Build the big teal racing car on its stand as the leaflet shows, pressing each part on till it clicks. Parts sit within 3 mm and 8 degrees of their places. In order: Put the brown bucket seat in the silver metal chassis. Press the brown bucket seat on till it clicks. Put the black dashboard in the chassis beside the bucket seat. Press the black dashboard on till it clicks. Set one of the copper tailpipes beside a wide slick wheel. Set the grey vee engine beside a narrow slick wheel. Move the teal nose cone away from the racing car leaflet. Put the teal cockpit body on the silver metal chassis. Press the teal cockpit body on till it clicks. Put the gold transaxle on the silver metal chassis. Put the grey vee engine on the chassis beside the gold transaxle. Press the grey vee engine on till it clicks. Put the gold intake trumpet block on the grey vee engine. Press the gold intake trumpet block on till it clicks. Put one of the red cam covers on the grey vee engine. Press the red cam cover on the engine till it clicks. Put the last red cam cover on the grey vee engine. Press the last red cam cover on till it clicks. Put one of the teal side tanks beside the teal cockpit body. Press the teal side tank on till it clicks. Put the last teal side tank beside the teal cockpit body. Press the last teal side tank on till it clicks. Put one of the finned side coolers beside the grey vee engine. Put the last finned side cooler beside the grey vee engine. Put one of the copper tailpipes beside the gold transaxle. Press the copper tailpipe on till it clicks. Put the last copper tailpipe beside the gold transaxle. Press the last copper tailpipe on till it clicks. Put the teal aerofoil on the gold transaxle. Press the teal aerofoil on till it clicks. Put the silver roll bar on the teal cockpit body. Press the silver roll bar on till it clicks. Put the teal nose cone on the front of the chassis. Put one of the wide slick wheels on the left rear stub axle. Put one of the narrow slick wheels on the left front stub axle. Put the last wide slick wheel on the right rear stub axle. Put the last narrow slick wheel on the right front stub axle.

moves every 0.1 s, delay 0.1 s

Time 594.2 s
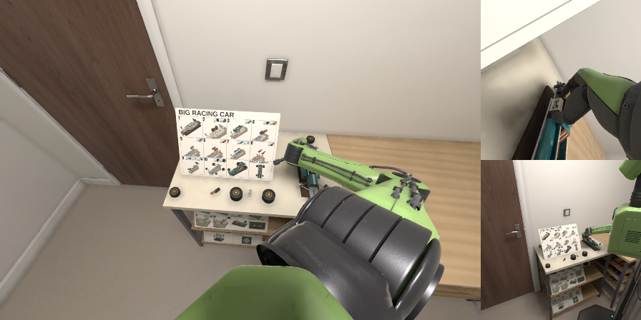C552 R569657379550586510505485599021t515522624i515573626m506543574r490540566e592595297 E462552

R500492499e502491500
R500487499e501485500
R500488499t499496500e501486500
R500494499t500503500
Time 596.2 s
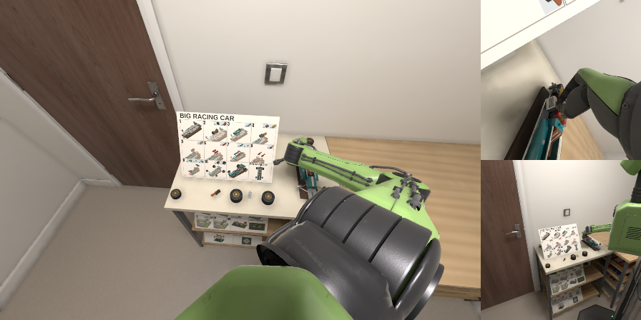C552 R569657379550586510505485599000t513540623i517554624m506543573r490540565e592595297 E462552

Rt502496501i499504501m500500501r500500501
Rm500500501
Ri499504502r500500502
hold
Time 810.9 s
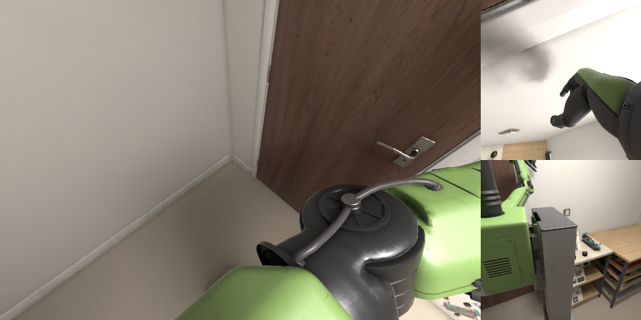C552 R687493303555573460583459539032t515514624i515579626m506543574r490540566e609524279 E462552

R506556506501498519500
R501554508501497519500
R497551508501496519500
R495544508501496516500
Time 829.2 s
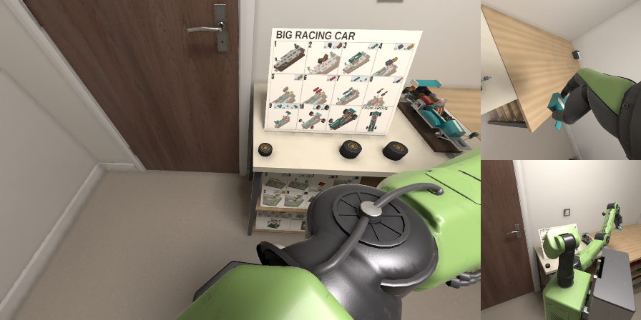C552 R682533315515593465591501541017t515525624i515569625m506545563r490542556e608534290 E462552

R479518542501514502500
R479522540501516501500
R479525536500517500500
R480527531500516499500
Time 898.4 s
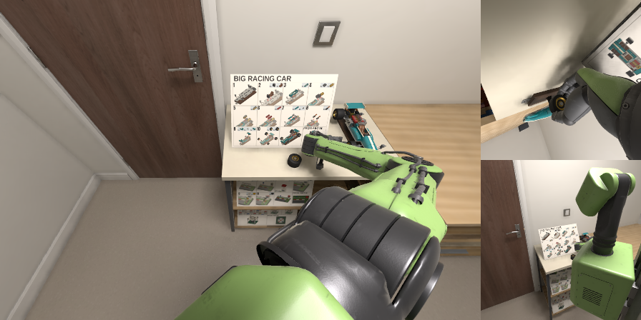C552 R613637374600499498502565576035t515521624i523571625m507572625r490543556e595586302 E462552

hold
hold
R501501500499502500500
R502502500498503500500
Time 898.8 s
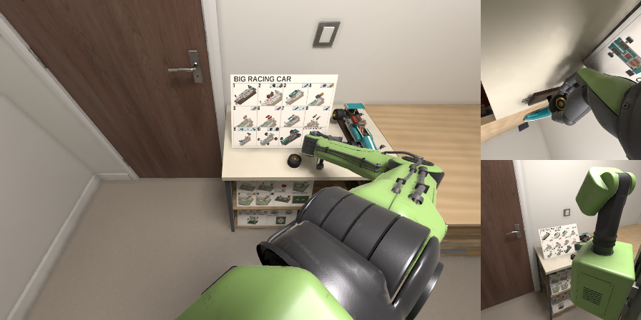C552 R614637374600499497503565576035t515521624i523571625m507572625r490543556e595586302 E462552

R502501500
hold
hold
hold
R501500500501500500500
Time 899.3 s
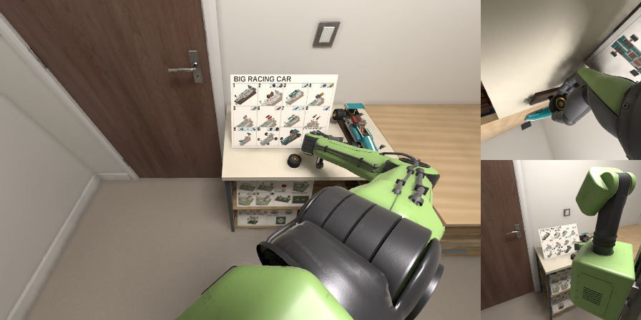C552 R614637374600499495504566575035t515521624i523571625m507572625r490543556e594587302 E462552

R504500500
R505500500502500500500
R505500500502500500500
hold
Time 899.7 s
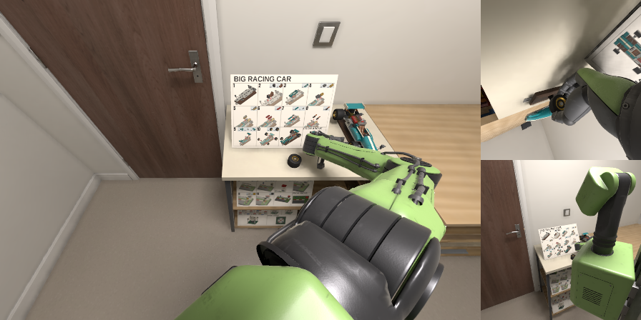C552 R616637374600499495504565576035t515521624i523571625m507572625r490543556e595586302 E462552

hold
hold
R501500500
R503500500501500500500
R504500500
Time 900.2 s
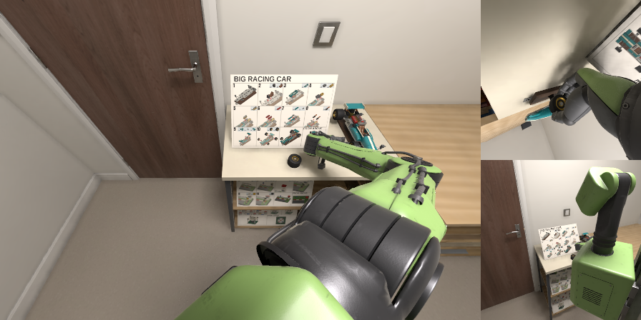C552 R617638374600499495505564577035t515521624i523571625m507572625r490543556e595586302 E462552

R505500500502500500500
R505500500t505543482i498477493
R507500500501500499500
R509500500501500499500
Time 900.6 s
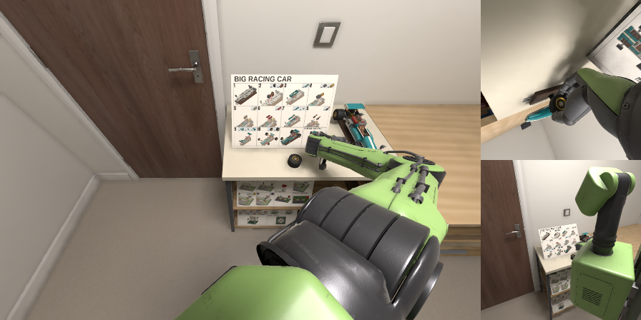C552 R618637374600499495504562578035t515521624i524571625m507571625r490543556e596585302 E462552

R510501500
R512501500502501499500
R514501500
R514501500501501499500
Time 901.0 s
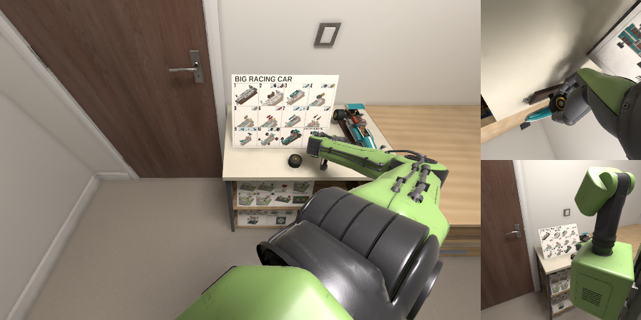C552 R619637374600499496504561579035t515521624i524571625m507571624r490543556e597584302 E462552

R502501500499501500500 B500500500
hold
R503501500500500500500m498480493
R503500499
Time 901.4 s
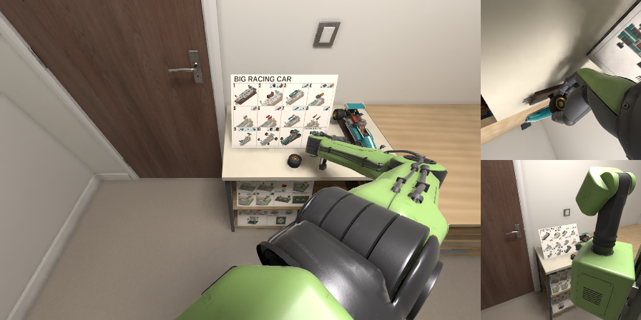C552 R618637375600500495504561579035t515521624i524570625m507571624r490543556e596584302 E462552

hold
hold
R502500499498501499500
R500500500497501499500
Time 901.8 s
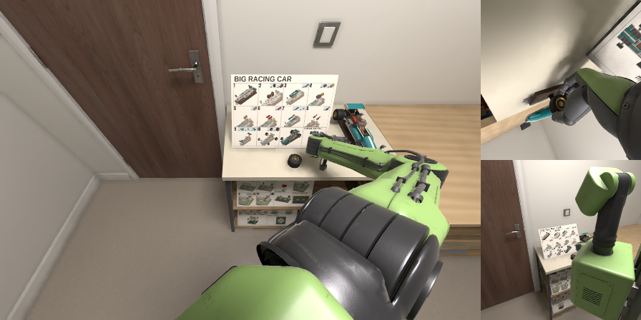C552 R618637374600499495504562579035t515521624i524571625m506571625r490543556e596585302 E462552

hold
R500500500499500500500
hold
Rt504543482
Rt502533489i498483495m500485495
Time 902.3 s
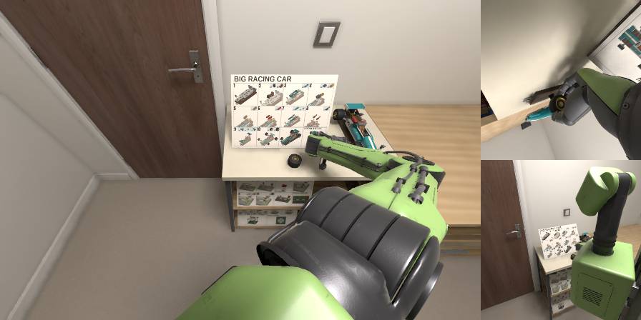C552 R618638374600499495505563577037t515520625i524571625m506571625r490543556e595585302 E462552

Rt501512498i500494499m500495499
Rt500499500i500501500m500501500
Rt500498500i500502500m500502500
Rt500498500i500504500m500503500
Rt500497500i500504500m500504500
Rt500492499i500508500m500509500r500498504
Rt500495500i500505500m500506500r500497506
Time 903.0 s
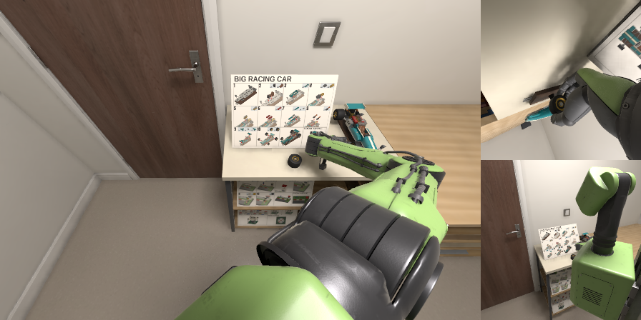C552 R618638374600499495505563577047t515515624i524577625m506577625r490542556e595585302 E462552

Rt500498500r500498508
Rm501500500
Rr500500504
Rt500501500
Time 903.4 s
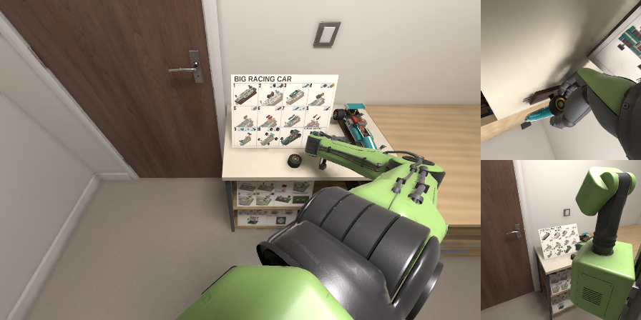C552 R618638374600499495505563577052t515513624i524580625m507580625r490540565e595585302 E462552

hold
Rr500500501
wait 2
R497500499499500500500
R494500499498500500500
R493500500498500500500
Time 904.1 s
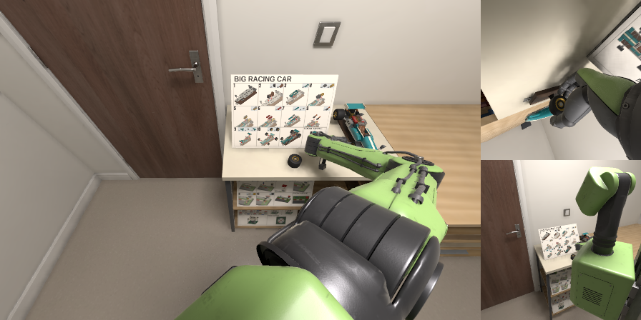C552 R617638374600499495505564576052t515513624i524580625m507580625r490540566e595586302 E462552

R493499500498500500500
R493500500498500500500
R494500500498500500500
R496500500
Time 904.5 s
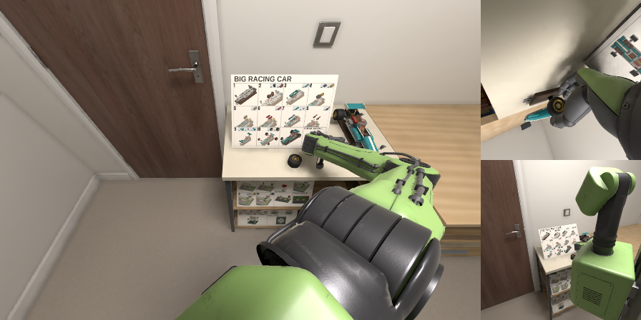C552 R614638374600499495504567574052t515513624i524580625m507580625r490540566e594588302 E462552

R498500500499500500500
hold
hold
R500499500
R500495500e500495500
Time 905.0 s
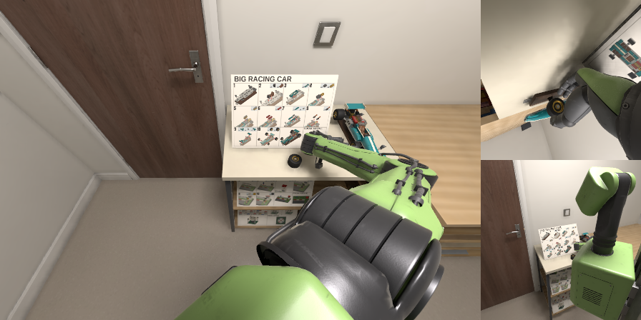C552 R614638374600499495504567574052t515513624i524580625m507580625r490540566e594588302 E462552

R500488500e500488500
R500480499e500481500
R500474499e501476500
R500469499e501473501
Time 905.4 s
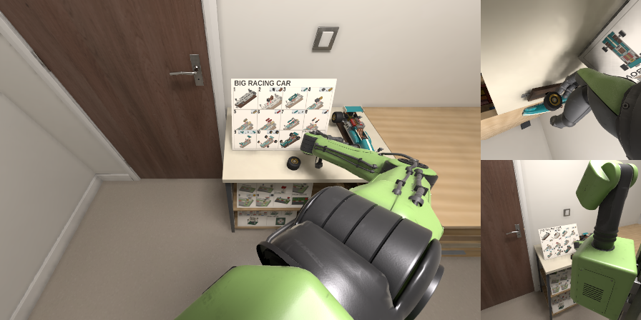C552 R613638374600499495504567574054t515513624i524584625m507580625r490540566e594588302 E462552

R502470499e501474501
R502474498i500494500e501476500
R501476498i500499500e501476500
R500476499e500477500
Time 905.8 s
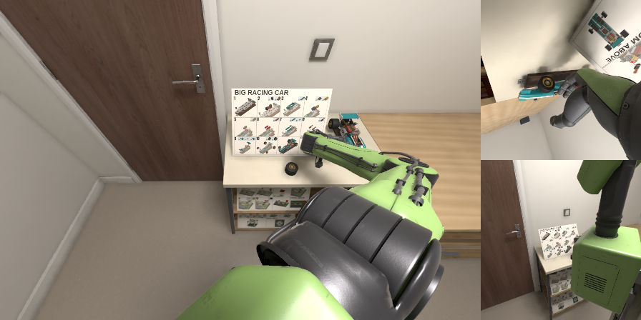C552 R613636374600498495505567574052t515513624i524579625m507580625r490540566e594587303 E462552

R500476500i500501500e500477500
R500480499e500479499
R501487499e500485499
hold
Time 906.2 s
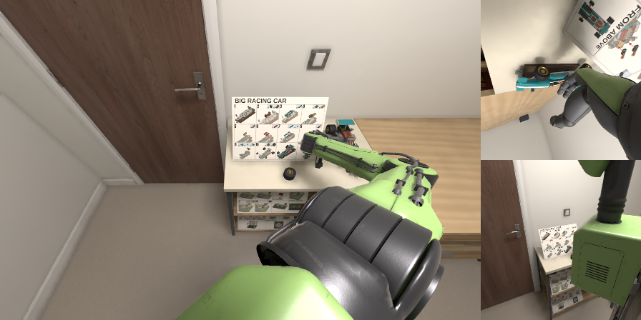C552 R614638374600499495504567574052t515513624i524580625m507580625r490540566e594588302 E462552

hold
hold
hold
R499499500
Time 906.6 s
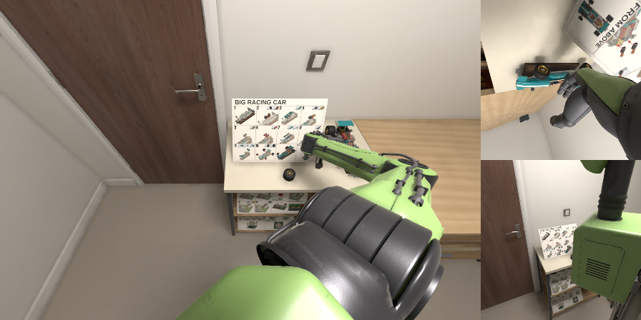C552 R614638374600499495504567574052t515513624i524580625m507580625r490540566e594588302 E462552

B500500497
B500500485
B500500467
R502500499 B500500449
R502500498 B500500439
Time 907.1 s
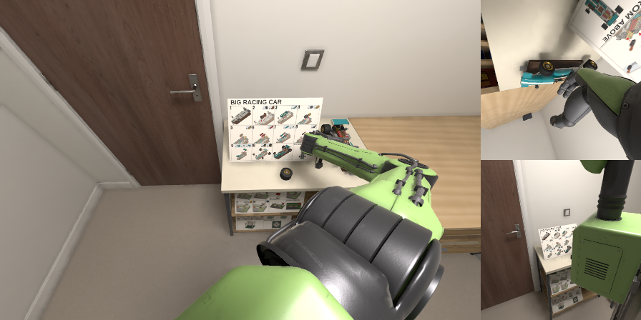C552 R614638374600499495504567574052t515513624i524580625m507580625r490540566e596588300 E462552

B500500437
B500500444
B500500457
B500500474
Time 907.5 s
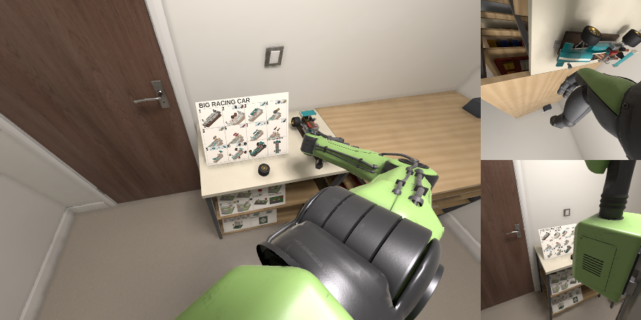C552 R614638374600499495504567574052t515513624i524580625m507580625r490540566e595588301 E462552

hold
R498499501
hold
hold
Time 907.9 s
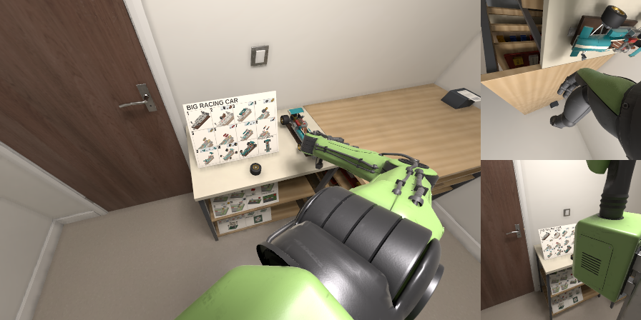C552 R614638374600499495504567574052t515513624i524580625m507580625r490540566e594588302 E462552

hold
hold
R495501506501496502500t500493500i500508500m500507500
R490501512503492504500
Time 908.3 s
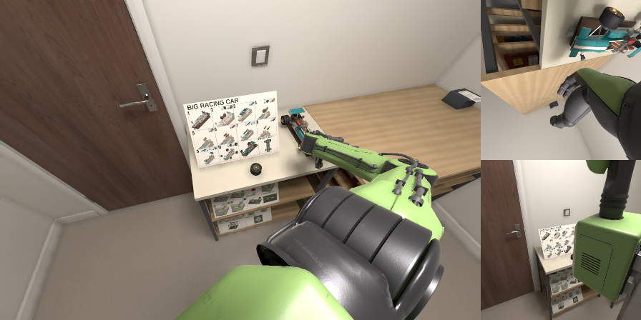C552 R613638374600499495504567574052t515513624i524580625m507580625r490540566e594588302 E462552

R483502518504488506500i500506500
R478503521504485508500
R474504521504483509500
R472503520504483509500
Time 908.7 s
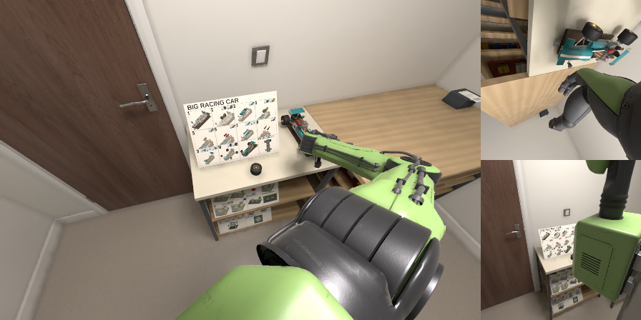C552 R606639383599509514484562576066t515507624i524587626m507587625r490540566e595585303 E462552

R470503518504483510500
R468504516503483510500
R465504514502483511500
R464504511501483511500
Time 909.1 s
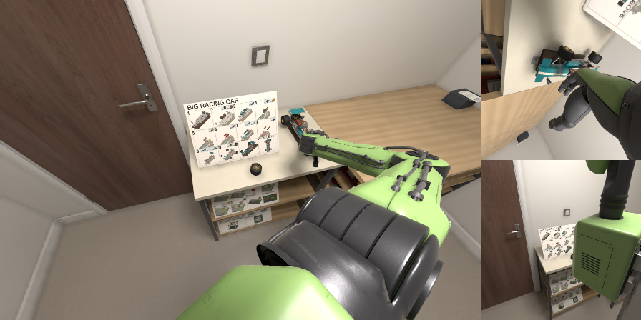C552 R593641391590521538457555572066t515506624i524587626m507587625r490540566e596581303 E462552

R463503508501483511500
R462503505500483511500
R461503502499484511500
R460503500499484511500
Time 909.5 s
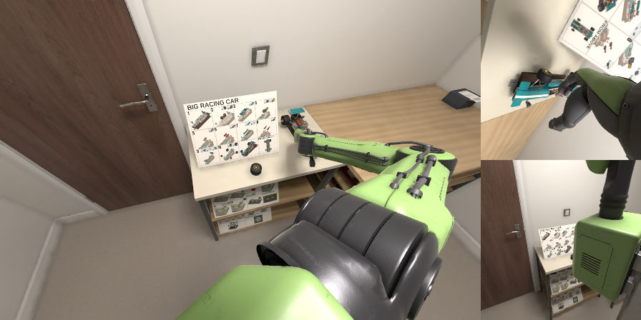C552 R577643394574533558433546559066t515506624i524587626m507587625r490540566e597578304 E462552

R459503497498484511500
R459502493497484511500
R459501490496484512500
R459501488496484512500
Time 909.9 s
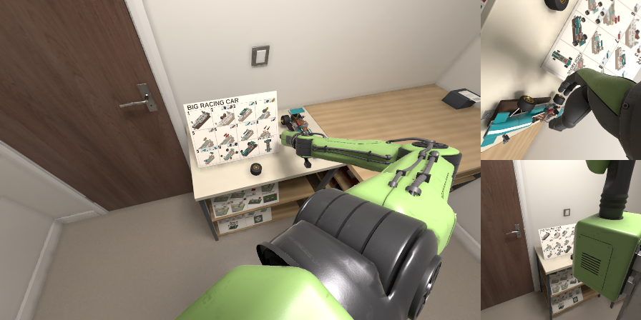C552 R559644393553545572416535541066t515506624i524587626m507587625r490540566e598574306 E462552

R459501485495484511500
R460501482495484511500
R461500479494484511500
R462499477494484511500
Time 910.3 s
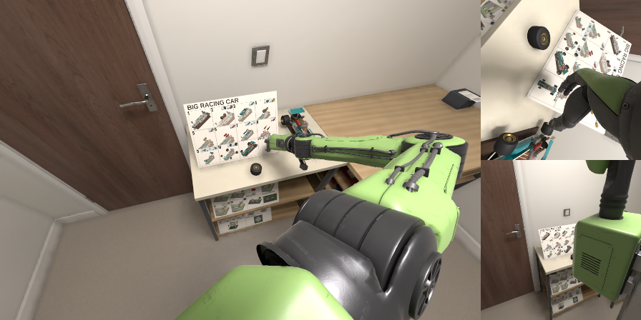C552 R541645387528557577404522518066t515506624i524587626m507587625r490540566e598571307 E462552

R464498475493485510500
R466498473493486510500
R471498474493487509500
R476497478494489508500
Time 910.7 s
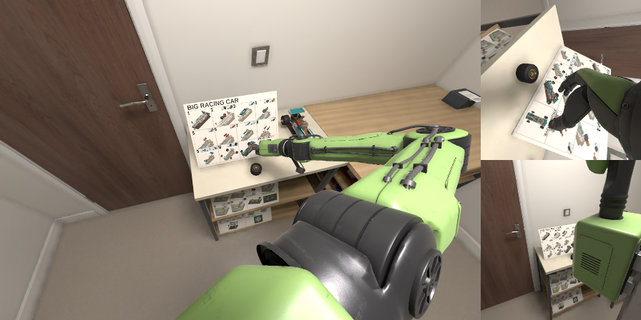C552 R525645376502566575400508496066t515506624i524587626m507587625r490540566e598568308 E462552

R483497482495492506500
R488498487496494504500
R494499493
hold
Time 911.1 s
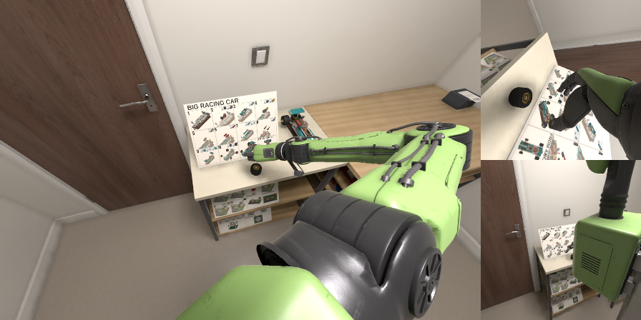C552 R518644369489571570401500484066t515506624i524587626m507587625r490540566e598566309 E462552

hold
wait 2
R500500500
R500505500e500506500
R500513500e500514500
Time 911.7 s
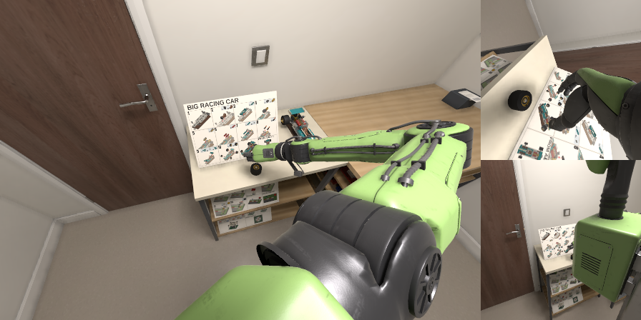C552 R518644368489571570401500484066t515506624i524587626m507587625r490540566e598566309 E462552

R500521500e501522498
R499525500e501526498
R499525501e500525499
R499520501e499520502
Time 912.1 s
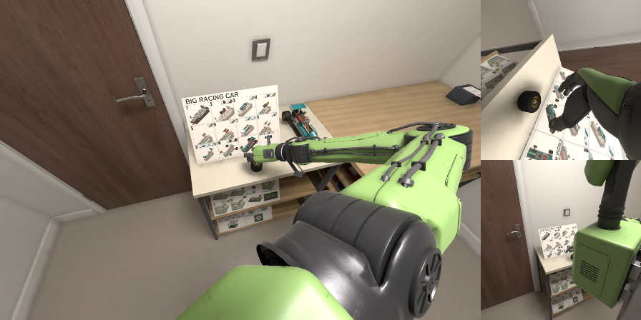C552 R518644368489571570401500484066t515506624i524587626m507587625r490540566e598567308 E462552

R499512501e499511502
hold
hold
hold
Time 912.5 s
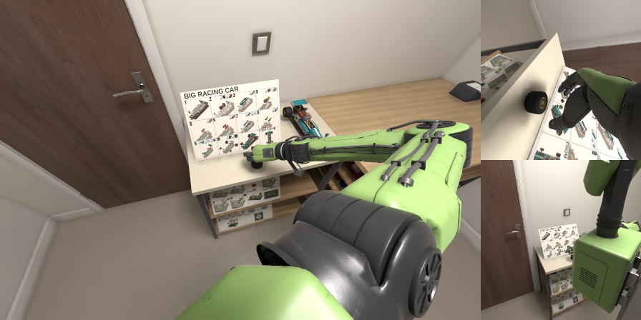C552 R518644369489571570401500484066t515506624i524587626m507587625r490540566e598566309 E462552

R500503499
R500510500e500510500
R500519500e500519499
R500525500e501525498
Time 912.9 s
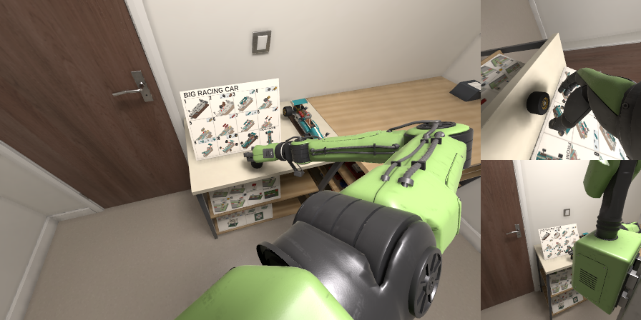C552 R518644368489571570401500484066t515506624i524587626m507587625r490540566e598566309 E462552

R499526500e501526498
R499522500e500523500
R499516500e499516502
Re499507502
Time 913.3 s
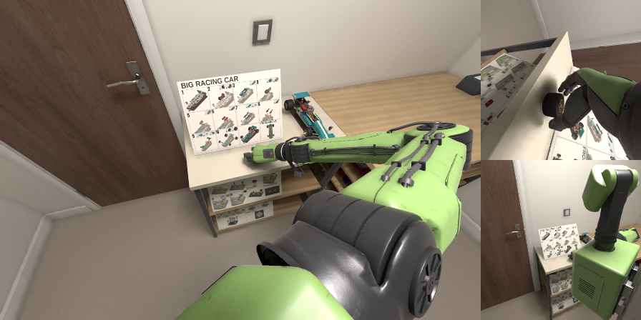C552 R518644368489571570401500484066t515506624i524587626m507587625r490540566e598566309 E462552

hold
hold
hold
R500501500
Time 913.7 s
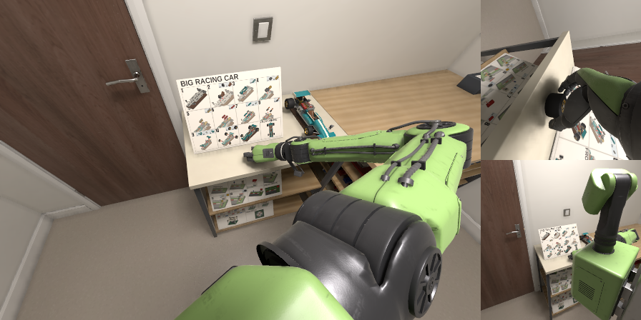C552 R518644368489571570401500484066t515506624i524587626m507587625r490540566e598566309 E462552

Rt500506500i500495500m500495500
hold
Rm500495500
Rt500504500i500495500m500495500
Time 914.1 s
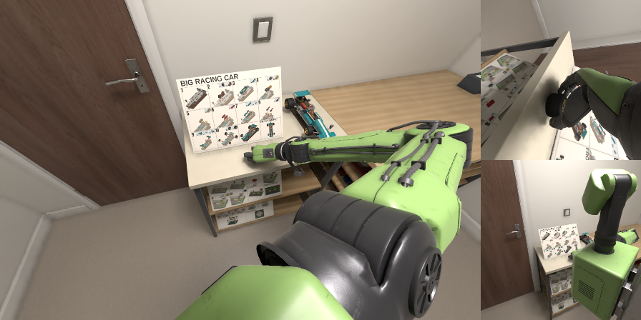C552 R518644368489571570401500484056t515512624i524583626m507582625r490540566e598566309 E462552

Rt500504500i500495500m500495500
Rt500504500i500495500m500495500
Rt500499500i500495500m499500500
Rt501509499m500496499
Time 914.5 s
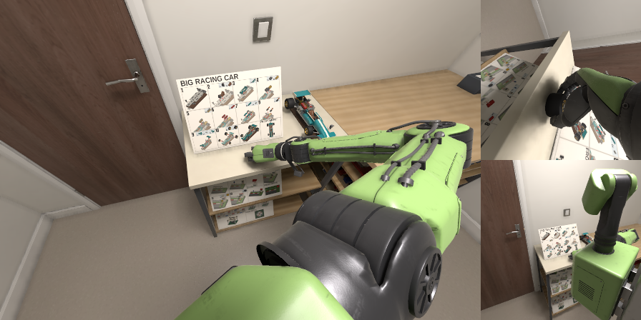C552 R518644368489571570401500484051t515513625i524578626m506579625r490540566e598566309 E462552

Rt502527495i499488498m499488497r500500497
Rt504542487i498481495m500481494
Rt504543486i498479495m499480494r500500497
Rt504544485i498477494m499478493r500500497
